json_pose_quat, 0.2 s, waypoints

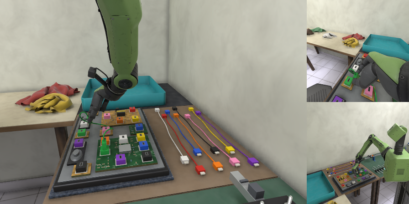R 360 -286 97, -27 41 -87, 80 60 3, 7, tips 16 32 124, 15 63 126, 7 45 62, -10 44 55. Base. Camera -153 -702 359, 89 33 -32, 35 -94 -1
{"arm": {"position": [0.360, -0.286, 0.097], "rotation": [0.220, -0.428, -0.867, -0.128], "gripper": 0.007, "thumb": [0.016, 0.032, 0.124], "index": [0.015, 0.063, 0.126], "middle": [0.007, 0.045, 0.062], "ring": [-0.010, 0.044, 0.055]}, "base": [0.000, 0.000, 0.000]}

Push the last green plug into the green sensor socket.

{"arm": {"position": [0.351, -0.271, 0.092], "rotation": [0.227, -0.452, -0.851, -0.142], "gripper": 0.000, "thumb": [0.016, 0.040, 0.122], "index": [0.016, 0.055, 0.124]}}
